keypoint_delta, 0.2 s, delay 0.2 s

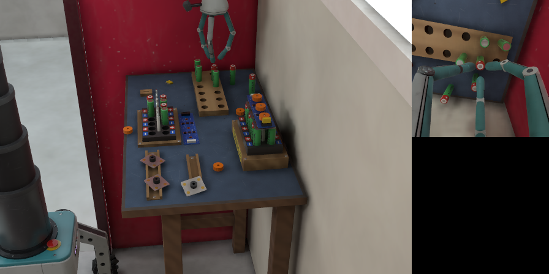R 21 708 1539, 0 100 0, 24 0 97, 21, tips 0 -17 199, 15 8 200, -15 9 199. Camera 804, 0 55 84, 100 1 0

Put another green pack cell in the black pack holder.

R500507500498500495501500505t500497501i502502500m498501501
